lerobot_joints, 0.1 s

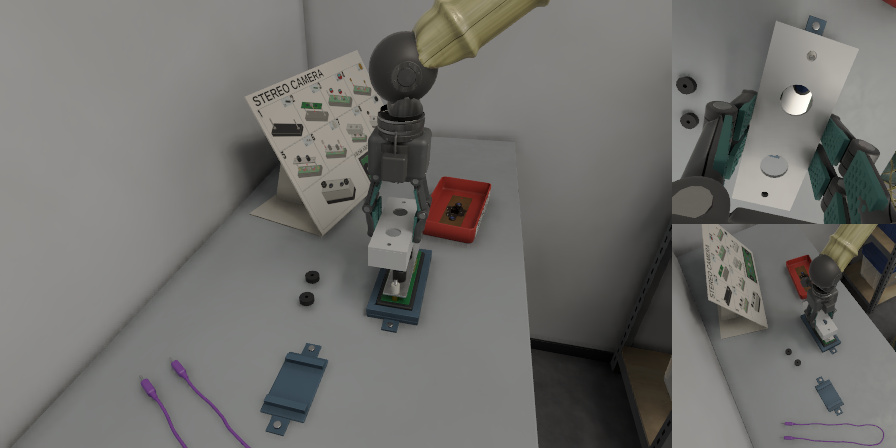R joints 141 8 20 92 -23 -53 106, 800 -119 127, 1 0 -100, -99 -17 -1, 55. Torso joints 487. Camera 609 433 498, 40 -74 -54, -89 -45 -5
{"j1.pos": 140.7, "j2.pos": 7.8, "j3.pos": 20.1, "j4.pos": 92.4, "j5.pos": -23.3, "j6.pos": -53.4, "j7.pos": 105.9, "grip.pos": 49, "t1.pos": 487.2}

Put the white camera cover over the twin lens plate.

{"j1.pos": 139.8, "j2.pos": 7.8, "j3.pos": 19.4, "j4.pos": 94.7, "j5.pos": -23.9, "j6.pos": -50.7, "j7.pos": 106.6, "grip.pos": 45, "t1.pos": 487.8}
